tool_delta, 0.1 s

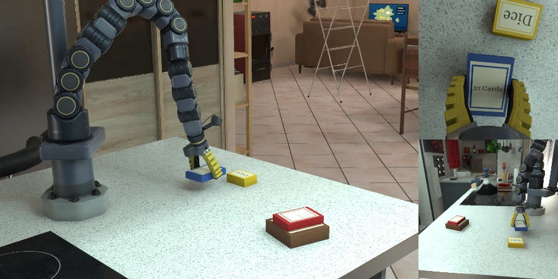R -23 501 1497, 21 95 21, 72 -1 -70, 58. Camera 1455, -1 27 96, 100 3 0

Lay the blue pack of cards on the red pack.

R500543474498500507490
